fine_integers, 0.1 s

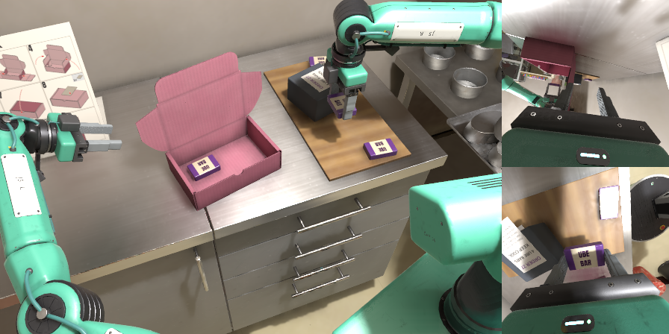R 536 -256 127, 0 0 -100, -93 37 0, 69. L 769 215 134, -7 -86 -50, 100 -8 0, 48. Base. Camera 48 333 786, 54 -36 -76, -60 -80 -4
53633,-25567,12657,17590,-25962,17,6931,76852,21534,13382,16600,15318,-9618,4775,0,0,0

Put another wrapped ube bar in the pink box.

54544,-21252,12468,21729,-22604,21,6667,76841,21556,13403,16597,15312,-9618,4775,-5,3,0
